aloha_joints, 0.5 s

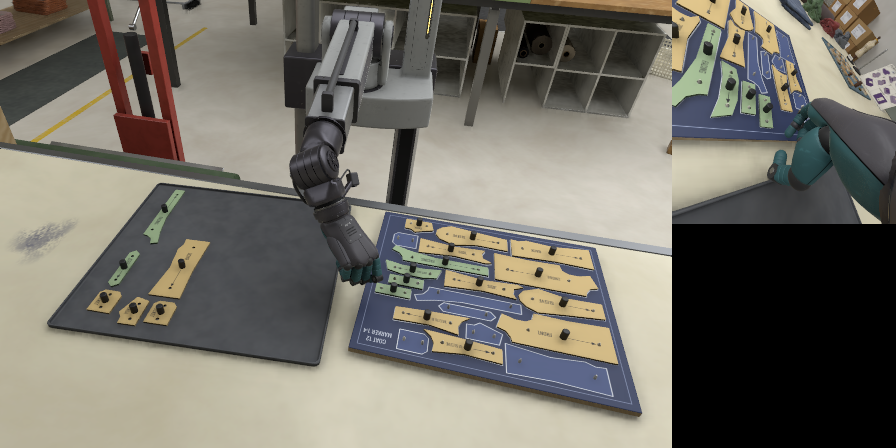R joints 1 84 111 31 -64 -61, 695 80 40, -1 -2 -100, 63 78 -2, 8, tips 18 28 104, 18 67 105, 7 35 81, -9 31 76, -18 31 67. Torso joints 599. Base. Camera 1341 106 685, -78 -8 -62, -14 99 4
[0.023, 1.474, 0.111, 0.541, -1.116, -1.066, 0.08, 0.018, 0.028, 0.104, 0.018, 0.067, 0.105, 0.007, 0.035, 0.081, -0.009, 0.031, 0.076, -0.018, 0.031, 0.067, 0.599, 0.000, 0.000, 0.000]

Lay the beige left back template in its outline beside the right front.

[0.244, 1.480, 0.154, 0.634, -1.388, -1.472, 0.08, 0.017, 0.029, 0.104, 0.018, 0.067, 0.105, 0.006, 0.036, 0.086, -0.008, 0.031, 0.077, -0.018, 0.032, 0.070, 0.599, 0.000, 0.000, 0.000]
